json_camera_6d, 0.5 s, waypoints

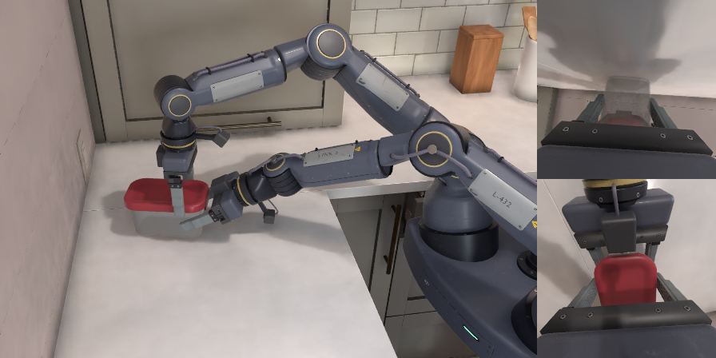R -175 35 1160, 0 84 54, -6 54 -84, 97. L -165 71 1183, -88 36 31, -6 55 -83, 78. Camera 754, 0 -83 -55
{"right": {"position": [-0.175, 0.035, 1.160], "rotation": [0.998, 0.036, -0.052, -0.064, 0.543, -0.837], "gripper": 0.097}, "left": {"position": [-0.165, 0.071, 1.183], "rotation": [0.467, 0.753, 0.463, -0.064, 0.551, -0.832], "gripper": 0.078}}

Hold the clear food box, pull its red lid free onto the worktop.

{"right": {"position": [-0.177, 0.008, 1.143], "rotation": [0.998, 0.041, -0.050, -0.064, 0.547, -0.835], "gripper": 0.087}, "left": {"position": [-0.165, 0.076, 1.185], "rotation": [0.470, 0.750, 0.466, -0.058, 0.553, -0.831], "gripper": 0.068}}
